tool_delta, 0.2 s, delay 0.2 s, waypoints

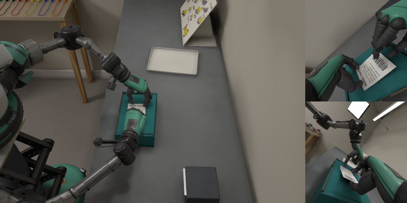R -78 860 704, 10 74 67, 14 -68 72, 19, tips 15 22 124, 15 67 126, 6 44 72, -10 41 61, -21 39 56. L -66 880 809, -2 100 0, -100 -2 8, 36, tips 15 -21 124, 24 -72 126, 6 -73 126, -10 -40 66, -21 -39 60. Base. Camera 973, -1 73 68, 100 1 0

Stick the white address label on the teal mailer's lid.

R495443481509496505495t499505501i500499499m500500503r500499504l501499502 L499500508498499500503t500500500i500495500m501500500r500500500l500499500 B500500500
